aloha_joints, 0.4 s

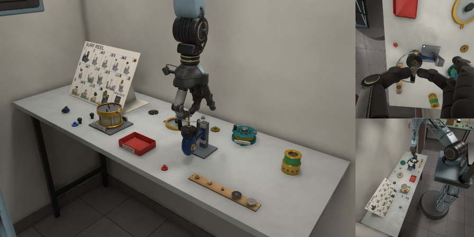R joints 34 62 4 113 -37 7 2, 532 -272 177, 0 0 -100, 100 5 0, 11, tips 0 -20 158, 30 100 174, 0 15 160, -30 105 172. Torso joints 873. Base. Camera -221 -830 619, 70 56 -44, 63 -78 0
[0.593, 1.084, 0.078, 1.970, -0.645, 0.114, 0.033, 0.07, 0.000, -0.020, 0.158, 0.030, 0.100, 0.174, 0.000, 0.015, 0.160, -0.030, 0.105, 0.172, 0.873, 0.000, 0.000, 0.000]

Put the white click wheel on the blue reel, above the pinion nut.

[0.593, 1.084, 0.077, 1.970, -0.645, 0.113, 0.033, 0.12, 0.000, -0.023, 0.158, 0.030, 0.108, 0.170, 0.000, 0.020, 0.160, -0.030, 0.113, 0.168, 0.873, 0.000, 0.000, 0.000]
